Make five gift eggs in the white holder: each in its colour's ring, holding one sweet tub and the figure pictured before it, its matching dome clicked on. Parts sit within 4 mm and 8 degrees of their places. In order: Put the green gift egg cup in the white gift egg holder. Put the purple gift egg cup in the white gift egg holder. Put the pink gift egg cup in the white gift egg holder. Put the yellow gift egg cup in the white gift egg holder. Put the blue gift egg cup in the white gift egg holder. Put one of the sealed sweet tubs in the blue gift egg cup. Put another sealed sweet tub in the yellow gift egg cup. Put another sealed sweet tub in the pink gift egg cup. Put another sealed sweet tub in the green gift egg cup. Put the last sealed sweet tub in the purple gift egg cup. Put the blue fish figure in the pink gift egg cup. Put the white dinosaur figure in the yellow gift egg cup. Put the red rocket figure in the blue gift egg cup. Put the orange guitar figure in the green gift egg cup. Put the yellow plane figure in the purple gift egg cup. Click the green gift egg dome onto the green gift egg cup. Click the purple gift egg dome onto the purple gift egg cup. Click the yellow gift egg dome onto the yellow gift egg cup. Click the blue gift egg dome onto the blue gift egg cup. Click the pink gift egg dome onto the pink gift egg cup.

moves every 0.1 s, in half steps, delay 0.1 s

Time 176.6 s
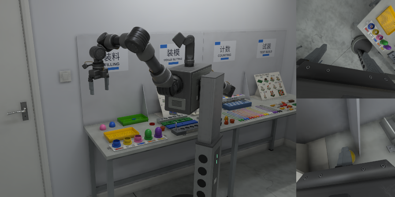C516 R636704888473571565592500538000e668641782 L433597611500600500553500585110e488524579

R514502468
R510500474
R506500483
R504498491
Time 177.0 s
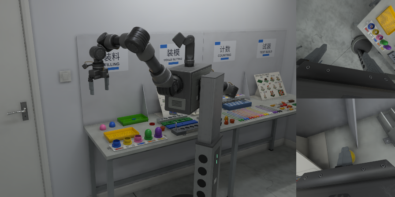C516 R639704882473571565592500538000e671641777 L433597611500600500553500585110e488524579

R500486498
R497470503
R497462503
R500466502
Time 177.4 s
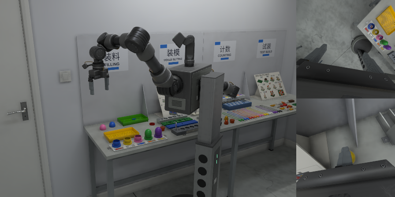C516 R639701882473571565592500538000e672638777 L433597611500600500553500585110e488524579

R500478500
hold
R500498502
hold
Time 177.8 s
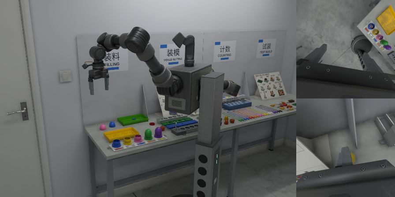C516 R639697882473571565592500538000e673637777 L433597611500600500553500585110e488524579

hold
R500492500498498500540
R499484498494498499540
R501486496485494494540
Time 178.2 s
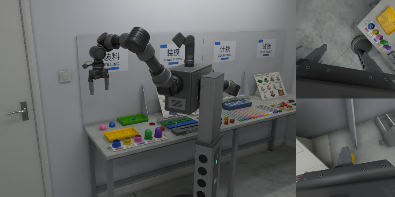C516 R639696882473571565592500539006e674635778 L433597611500600500553500585110e488524579

R501494494474492488540
R501498494467488484536
R499500494465488483500
R500504492463486483500
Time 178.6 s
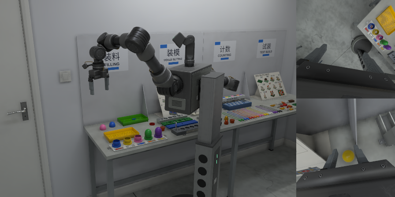C516 R639695881475583550589500545063e672624790 L433597611500600500553500585110e488524579

R502508492463486481500
R504512491464486479500
R502512490464486477500
R504512493466486478500
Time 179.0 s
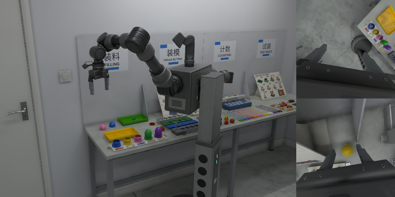C516 R640697879483595526585500553064e662612806 L433597611500600500553500585110e488524579

R505506495468488478500
R510506494472490479500
R506508493476492482500
R502522490482494488500
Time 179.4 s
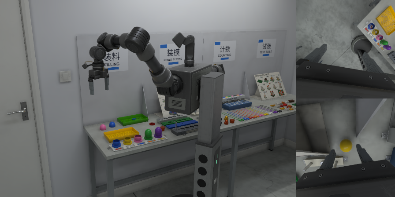C516 R641698878496600506581500559064e645599820 L433597611500600500553500585110e488524579

R497526495
R500520498
hold
hold
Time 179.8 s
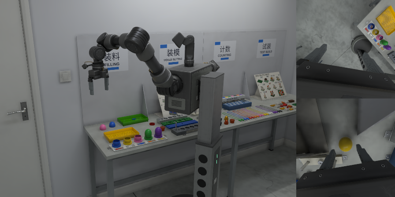C516 R641703877500600500579500561064e640599823 L433597611500600500553500585110e488524579

hold
hold
R500500500500498500500
hold
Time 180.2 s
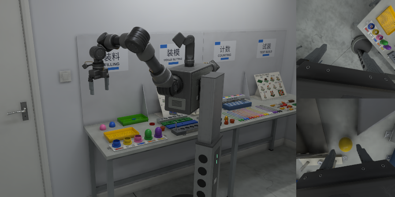C516 R640702877500600500579500561064e640599823 L433597611500600500553500585110e488524579

R502506500
R500514498
R500526498
R499536498
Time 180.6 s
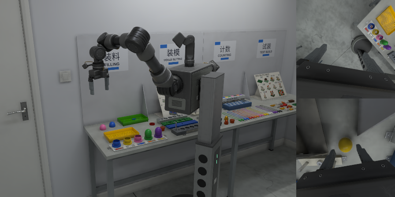C516 R641704877500600500579500561064e638599824 L433597611500600500553500585110e488524579

R500538498
R500532498
R500522500e494518499
R500514498
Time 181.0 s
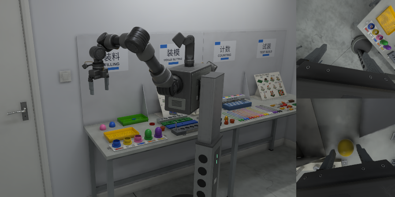C516 R641711877500600500579500561064e635602825 L433597611500600500553500585110e488524579

hold
R500502500
hold
hold
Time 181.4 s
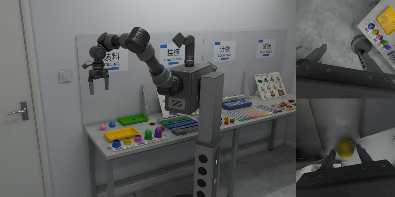C516 R641713877500600500579500561064e635603825 L433597611500600500553500585110e488524579

hold
R500500500500500500484
hold
hold
hold
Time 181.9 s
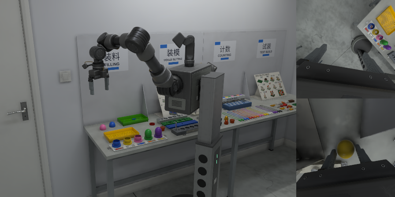C516 R641713877500600500579500561053e635603825 L433597611500600500553500585110e488524579

hold
hold
R500492500
R500478500500500500496
R500456500
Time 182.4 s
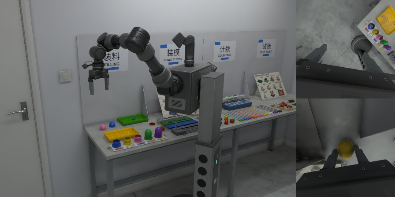C516 R641712877500600500579500561051e636602825 L433597611500600500553500585110e488524579

R500430500
R499418485
R499422461e578480457
R489436434e589486445
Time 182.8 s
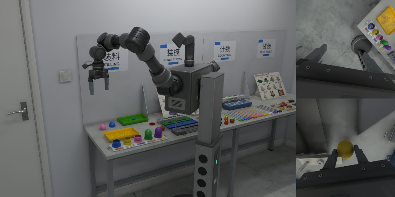C516 R641699875500600500579500561050e647598819 L433597611500600500553500585110e488524579

R471452413e584484440
R444470405e565494450
R422484405498502501500e541500466
R407492414e515504487
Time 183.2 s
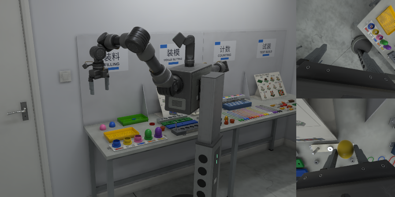C516 R634690859500600501579500561050e661597809 L433597611500600500553500585110e488524579

R400498419495502503500e500502500
R395500424e485500513
R395504424e475500521
R392502425497500503500e462500532
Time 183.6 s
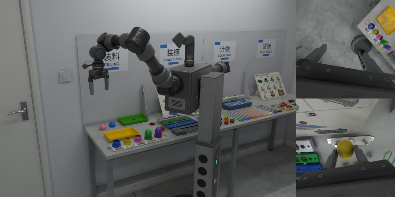C516 R614690844499600499580501561050e659597811 L433597611500600500553500585110e488524579

R392504427e452500536
R393504430497502503500
R393504432498502501500
R393504430
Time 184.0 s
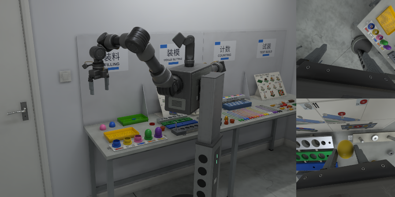C516 R594690829497600498580503560050e647597819 L433597611500600500553500585110e488524579

R393504430
R395504430
R397504430
R397504430500502500500e368500539
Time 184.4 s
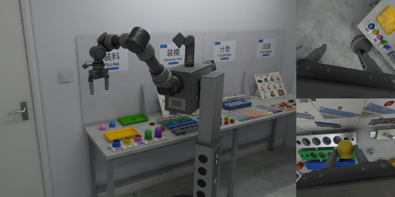C516 R573691816498600498580503560050e626597829 L433597611500600500553500585110e488524579

R398506429e353492531
R398506429500502498500
R400506429
R398504427
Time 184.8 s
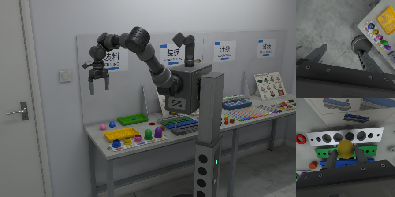C516 R553692802498600498581502559050e596597833 L433597611500600500553500585110e488524579

R400506427502502499500
R401506425e347504470
R403506424
R403506422
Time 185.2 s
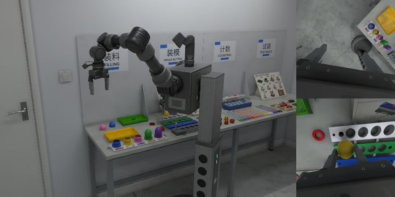C516 R533694787499600499581501558050e566599827 L433597611500600500553500585110e488524579

R403508422500500498500
R411510425
R420510432
R437510444
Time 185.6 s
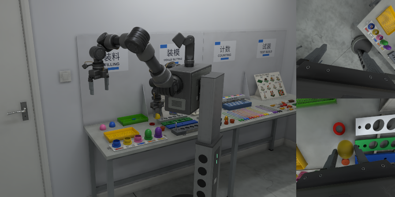C516 R515695772501600500581500558050e544601816 L433597611500600500553500585110e488524579

R459512464
R481512483
hold
R500502502
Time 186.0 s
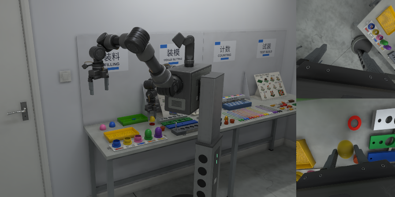C516 R508698765501600500581500558050e538604811 L433597611500600500553500585110e488524579

hold
hold
hold
B500500505
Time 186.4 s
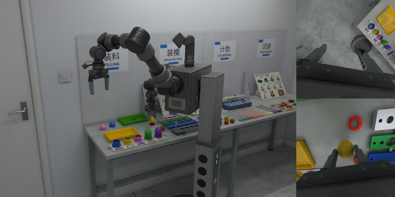C516 R508698765500600500581500558050e538604811 L433597611500600500553500585110e488524579

B500500514
B500500527
R499498496 L501500496 B500500538
R499498496502500500500 B500500548
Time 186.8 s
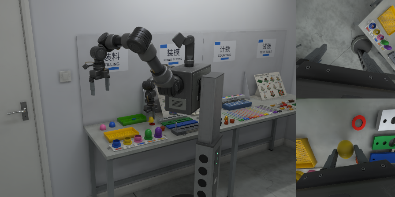C516 R503698762500600499578500563050e528604808 L436597604500600500549500587110e495524573

L501502494 B500500557
R500500498 B500500565
Re497494497 B500500570
R500500500 L502498499 B500500576
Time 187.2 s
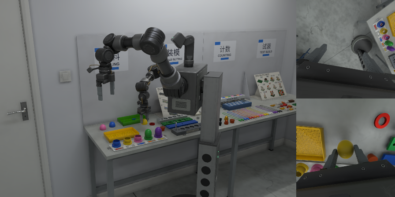C516 R489698746500600500566500575050e504603796 L451597579500600500533500595110e515524559

B500500578
B500500579
B500500578
B500500576
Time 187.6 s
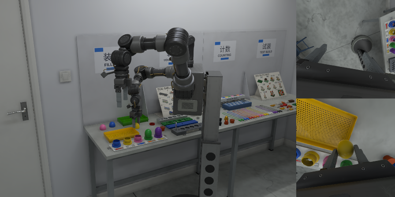C516 R474698724500600500547500588050e477603775 L477597552500600500510500600110e544524548

R500500500 B500500572
B500500567
B500500561
L500500502 B500500552
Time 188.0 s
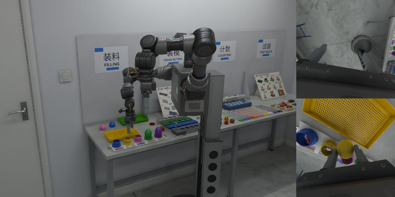C516 R466698700500600500527500596050e459603752 L505597533500600500489500599110e570524543

R501500502 B500500542
L497498503 B500500530
B500500519
R499500504 L497498503 B500500509
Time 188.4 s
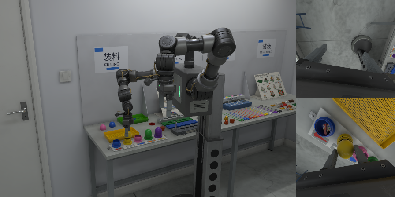C516 R464698687500600500516500599051e452603740 L521597526500600500477500597110e583524543

R499500504500500500504 L497500503
L498500501
R500500500500500500504
hold
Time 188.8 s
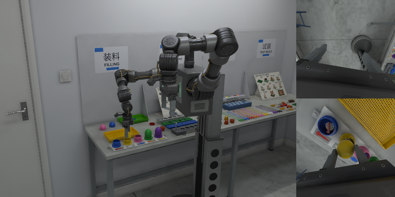C516 R463698687500600500515500599052e451603740 L522597526500600500476500597110e583524543

hold
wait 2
R499504506
R497510512
R499516514
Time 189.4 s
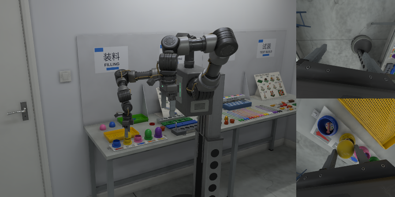C516 R463698687500600500515500599053e452603741 L522597526500600500476500597110e583524543

R500518510
R499516506
R500512502
R500512500
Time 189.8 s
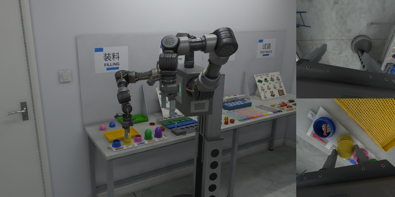C516 R463701689500600500515500599053e452606742 L522597526500600500476500597110e583524543

R500514500
R500518500
R500524500
R500524500
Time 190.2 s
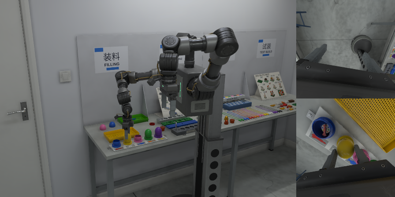C516 R463702689499600500515500599053e452606742 L523597526500600500476500597110e583524543

hold
R502516500
R502510500
R500506502
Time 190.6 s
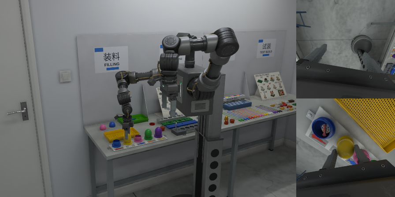C516 R463702689499600501515500599053e452606741 L523597526500600500476500597110e583524543

R500502502
hold
hold
R500502500500500500511
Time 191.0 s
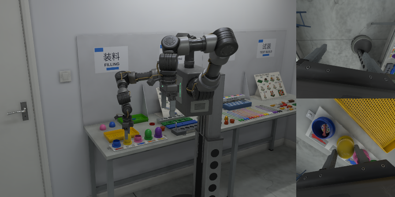C516 R463702689500600500515500599053e452606742 L522597526500600500476500597110e583524543

hold
hold
hold
R500498500
R500488500
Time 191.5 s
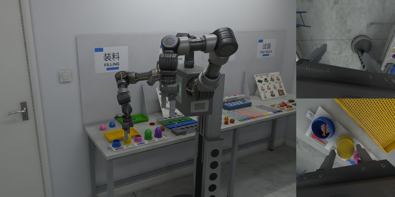C516 R463703689500600500515500599064e452607742 L522597526500600500476500597110e583524543

R500472500
R500454502
R499446506e496442501
R488448524e498430518
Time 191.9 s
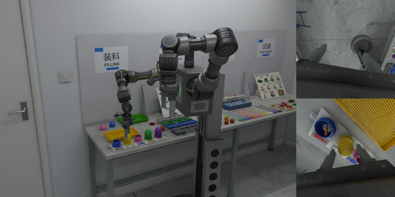C516 R463696689500600500515500599064e451600743 L522597526500600500476500597110e583524543

R478460548
R468474577500502498500
R459486597
R452492608500504500500
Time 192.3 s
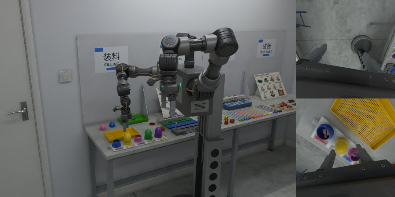C516 R458689699500600500515500599064e454592756 L522597525500600500476500597110e583524543

R450498609
R452504606
R453506604500502500500
R455508604
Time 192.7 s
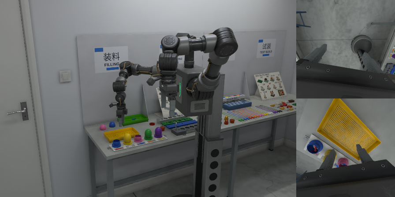C516 R448689721500600500517500599064e461592775 L522597526500600500476500597110e583524543

R452510606500504500500
R452512606
R452514606
R453516604502502500500
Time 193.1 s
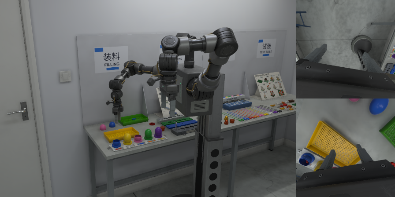C516 R439691741501600500519500598064e468593788 L522597526500600500476500597110e583524543

R453520604e522506530
R453524602500502500500e515506522
R456528601500504502500e512508517
R460532589e506514508
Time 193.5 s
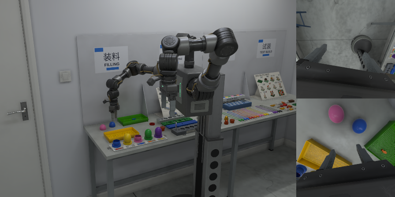C516 R429695762501600500520500598064e472595792 L522597526500600500476500597110e583524543

R468534573
R479530544
R490524524
R496514507
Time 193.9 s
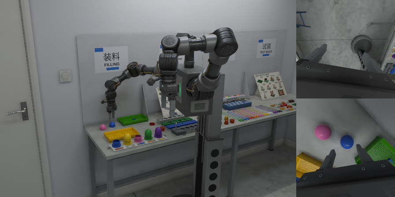C516 R424702774500600500521500598064e472598792 L522597526500600500476500597110e583524543

hold
R500500500
hold
hold
hold
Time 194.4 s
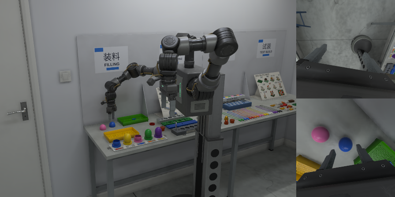C516 R423703775500600500521500598064e472599792 L522597526500600500476500597110e583524543

hold
R499500498
hold
hold
R500500498
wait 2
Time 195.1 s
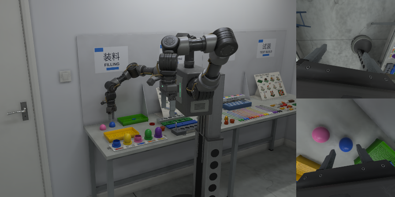C516 R423703775500600500521500598064e471599792 L522597526500600500476500597110e583524543

R502512500
R504526501
R504540501
R502544500
